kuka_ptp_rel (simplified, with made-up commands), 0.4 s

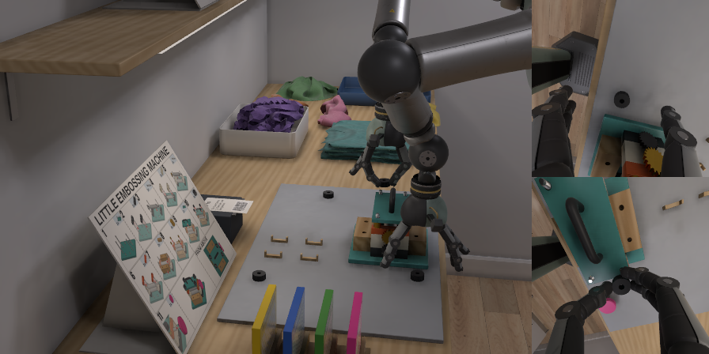R joints 103 17 -124 118 -58 -2 -162, 406 -78 147, 0 -1 -100, 98 -20 0, 22, tips 0 -19 145, 23 10 144, 0 21 147, -23 84 143. L joints 84 28 -125 125 -60 -26 15, 318 134 53, 1 0 -100, 97 23 1, 126, tips 0 71 147, 23 -75 146, 0 -73 148, -23 -100 132. Torso joints 876. Base. Camera 337 1568 765, 19 -92 -35, -98 -21 -1

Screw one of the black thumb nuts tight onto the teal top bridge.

R: PTP_REL {A1 -0.16, A2 -0.39, A3 0.09, A4 -0.50, A5 0.00, A6 0.14, A7 -0.02}
R: GRIP(7.0)
L: GRIP(121.1)
L: SET_thumb({thumb_x 0.0, thumb_y -6.0, thumb_z -0.5})
L: SET_index({index_x 0.0, index_y 7.3, index_z -0.1})
L: SET_middle({middle_x 0.0, middle_y 6.5, middle_z -1.0})
L: SET_ring({ring_x 0.0, ring_y 1.0, ring_z 1.0})
